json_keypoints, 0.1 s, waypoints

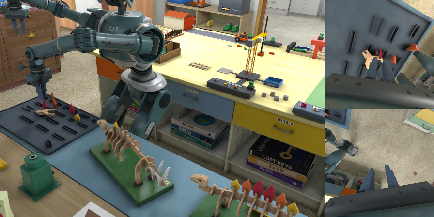R 368 -481 280, 0 1 -100, 71 -70 -1, 29. L 459 -47 89, 0 0 -100, -93 -37 0, 15. Base. Camera 906 1267 745, -59 -64 -49, -75 67 3
{"right": {"points": [368.4, -481.9, 399.6, 351.0, -463.3, 279.8, 385.8, -497.8, 279.4]}, "left": {"points": [459.7, -47.3, 209.1, 443.2, -53.6, 89.1, 475.6, -40.9, 89.1]}, "base": [0.0, 0.0, 0.000]}

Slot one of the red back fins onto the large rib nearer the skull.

{"right": {"points": [368.7, -481.1, 399.9, 351.3, -462.4, 280.1, 386.2, -496.9, 279.8]}, "left": {"points": [459.5, -49.0, 207.5, 443.0, -55.4, 87.5, 475.5, -42.8, 87.5]}, "base": [0.2, 0.3, 0.000]}
